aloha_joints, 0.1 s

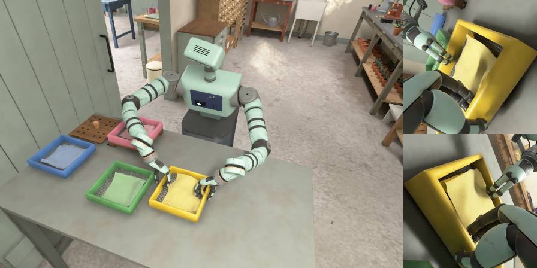R joints 101 42 -75 66 125 -59 -41, 686 -27 36, 30 0 -95, 1 100 0, 17, tips 12 26 104, 17 56 106, 3 55 105. L joints 74 40 -20 69 109 -100 -39, 687 171 36, 31 -1 -95, 1 100 0, 20, tips 13 -22 104, 18 -55 105, 3 -56 105. Torso joints 115. Base. Camera 1266 315 858, -74 -22 -63, -32 95 4
[1.289, 0.689, -0.341, 1.199, 1.898, -1.743, -0.680, 0.25, 0.013, -0.022, 0.104, 0.018, -0.055, 0.105, 0.003, -0.056, 0.105, 1.762, 0.725, -1.305, 1.152, 2.177, -1.025, -0.712, 0.21, 0.012, 0.026, 0.104, 0.017, 0.056, 0.106, 0.003, 0.055, 0.105, 0.115, 0.000, 0.000, 0.000]

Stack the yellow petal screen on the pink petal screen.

[1.288, 0.687, -0.341, 1.196, 1.895, -1.740, -0.685, 0.25, 0.013, -0.023, 0.104, 0.018, -0.056, 0.105, 0.004, -0.056, 0.105, 1.760, 0.723, -1.304, 1.150, 2.175, -1.024, -0.715, 0.25, 0.012, 0.024, 0.104, 0.017, 0.056, 0.106, 0.003, 0.056, 0.105, 0.115, 0.000, 0.000, 0.000]
